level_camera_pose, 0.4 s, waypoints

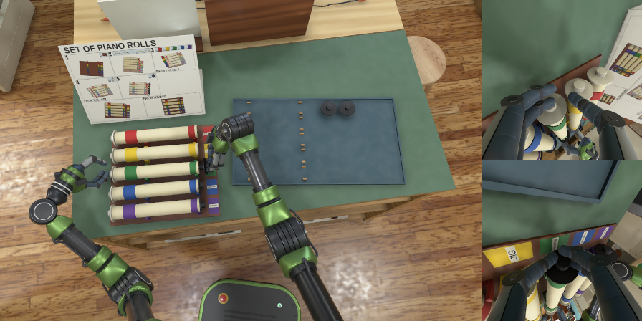R -107 1152 346, -32 81 -49, 30 -40 -86, 8, tips 0 -14 146, 12 4 146, -12 18 147. L -471 1144 326, 45 75 49, 10 -59 80, 18, tips 0 18 145, 12 -17 146, -12 -16 147. Base. Camera 1194, 0 95 30, 100 0 0
R473788336468581451530460414008t500500500i500500500m500500500 L382786332545575549510441580018t500500500i500500500m500500500 B500500500

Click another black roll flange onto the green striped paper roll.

R472788336468581451530460414000t500504499i500500499m500492497 L382786332546574549509441580017t500499500
